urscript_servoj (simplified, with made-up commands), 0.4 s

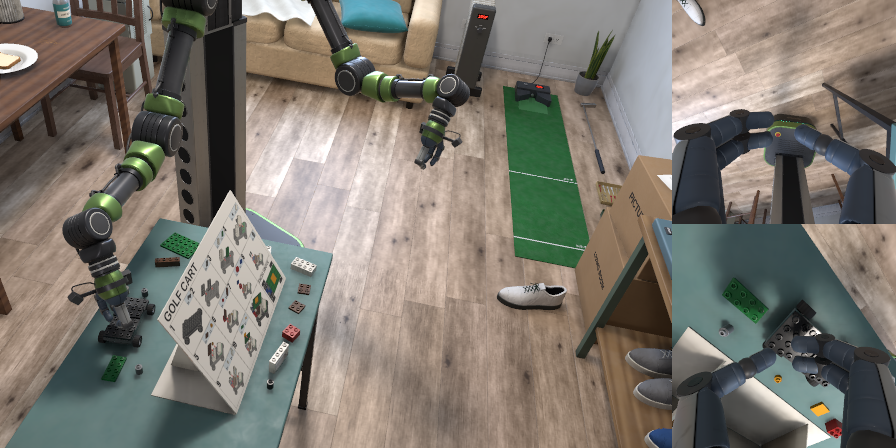R joints 63 36 56 36 -66 119, 429 -773 74, 4 -3 -100, -98 18 -5, 15, tips 0 -16 130, 12 15 130, -12 15 130. L joints 0 33 78 41 -104 105, 655 154 170, 0 0 -100, 5 -100 0, 20, tips 0 19 129, 12 -18 131, -12 -18 131. Torso joints 622. Base. Camera 1269 -1211 1142, -42 64 -64, 78 62 10
right: servoj([1.1042, 0.6299, 0.9687, 0.6215, -1.1534, 2.0810])
right: rq_move(225)
right: set_thumb([0.000, -0.016, 0.130])
right: set_index([0.012, 0.015, 0.130])
right: set_middle([-0.012, 0.015, 0.130])
left: servoj([0.0073, 0.5740, 1.3577, 0.7211, -1.8163, 1.8409])
left: rq_move(214)
left: set_thumb([0.000, 0.019, 0.129])
left: set_index([0.012, -0.018, 0.131])
left: set_middle([-0.012, -0.018, 0.131])
set_torso([0.622])
set_base([0.000, 0.000, 0.0000])

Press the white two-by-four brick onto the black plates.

right: servoj([1.1046, 0.6328, 1.1598, 0.5939, -1.3297, 2.1753])
right: rq_move(125)
right: set_thumb([0.000, -0.043, 0.143])
right: set_index([0.012, 0.043, 0.144])
right: set_middle([-0.012, 0.043, 0.144])
left: rq_move(213)
set_base([0.000, 0.000, -0.0001])
